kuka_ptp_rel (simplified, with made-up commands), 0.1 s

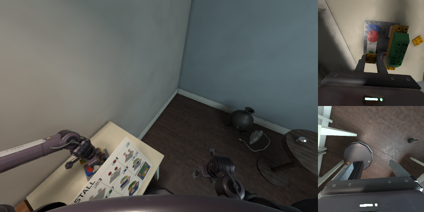R joints -42 -7 8 130 -5 -88 -5, 242 -250 118, 0 0 -100, 0 -100 0, 110. L joints 47 74 -87 105 -54 -20 61, 335 360 86, 0 0 -100, 80 60 0, 31. Torso joints 947. Base. Camera 131 1 807, 67 -1 -75, -2 -100 0

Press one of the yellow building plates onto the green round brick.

L: PTP_REL {A1 -0.20, A2 -0.23, A3 -0.09, A4 -0.30, A5 0.30, A6 -0.06, A7 -0.15}
L: GRIP(20.1)
